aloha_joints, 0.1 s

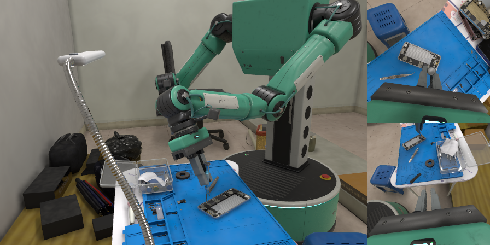R joints 19 37 -33 117 -126 65 -14, 538 -123 102, 37 59 -72, 84 -54 0, 11. L joints 45 -17 0 56 -40 -107 99, 711 163 75, -3 45 -89, 99 11 2, 9. Torso joints 387. Camera 1198 578 410, -68 -68 -28, -70 71 -3
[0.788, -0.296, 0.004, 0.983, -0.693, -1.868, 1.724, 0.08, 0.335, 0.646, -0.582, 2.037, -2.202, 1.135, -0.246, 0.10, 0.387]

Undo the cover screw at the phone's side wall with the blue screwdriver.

[0.808, -0.300, 0.033, 0.942, -0.693, -1.872, 1.791, 0.00, 0.336, 0.646, -0.581, 2.037, -2.201, 1.136, -0.246, 0.10, 0.387]
